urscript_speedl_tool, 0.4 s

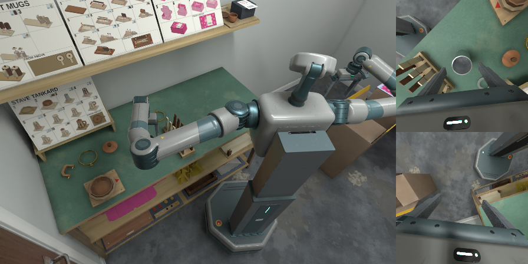R 871 870 1021, 0 100 0, -100 0 -9, 128. L -233 1053 803, 0 100 0, -100 0 -7, 100. Base. Camera 1226, 4 78 62, 100 -6 0

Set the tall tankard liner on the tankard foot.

speedl(in_tool([0.000, 0.000, 0.000, 0.00, 0.00, 0.00]), a=5) # right
rq_move(0) # right
speedl(in_tool([-0.003, 0.001, 0.044, 0.00, 0.00, 0.01]), a=5) # left
rq_move(56) # left
set_base([0.000, 0.000, 0.000])
